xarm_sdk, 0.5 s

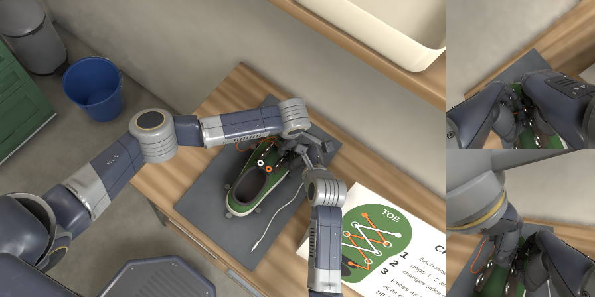R 617 -32 81, -9 57 -82, 98 -8 -16, 0, tips 17 35 106, 20 51 108, 7 44 69, -10 41 61, -21 40 55. L 618 -13 88, -39 -3 -92, -92 -3 39, 0, tips 17 -37 106, 19 -52 109, 7 -44 67, -10 -42 60, -21 -41 54. Base. Camera 197 -62 1011, 32 18 -93, 62 -78 6
right.set_servo_cartesian([617.3, -32.4, 81.0, -168.6, -33.5, 78.8])
right.set_gripper_position(0)
right.move_thumb(17.3, 35.2, 105.9)
right.move_index(19.7, 51.3, 107.7)
right.move_middle(6.6, 43.6, 69.0)
right.move_ring(-9.7, 40.5, 61.2)
right.move_little(-21.2, 39.9, 55.3)
left.set_servo_cartesian([617.7, -13.4, 87.6, 157.0, -0.8, -87.8])
left.set_gripper_position(0)
left.move_thumb(17.2, -36.8, 106.3)
left.move_index(19.5, -52.3, 108.7)
left.move_middle(6.6, -43.6, 67.4)
left.move_ring(-9.7, -41.7, 59.7)
left.move_little(-21.2, -40.6, 54.1)
base.move(0.0, 0.0, 0.0)

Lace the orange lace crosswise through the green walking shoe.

right.set_servo_cartesian([617.1, -31.7, 80.4, -168.6, -33.5, 78.8])
right.move_thumb(18.2, 39.7, 103.9)
right.move_index(20.1, 46.4, 104.9)
right.move_middle(6.6, 43.6, 65.0)
right.move_ring(-9.7, 42.0, 58.4)
right.move_little(-21.3, 41.4, 52.7)
left.set_servo_cartesian([617.8, -13.4, 87.8, 157.0, -0.8, -87.8])
left.set_gripper_position(11)
left.move_thumb(17.4, -32.6, 106.3)
left.move_index(19.4, -56.0, 108.8)
left.move_middle(6.6, -43.6, 67.6)
left.move_ring(-9.7, -41.6, 59.6)
left.move_little(-20.9, -40.6, 54.2)
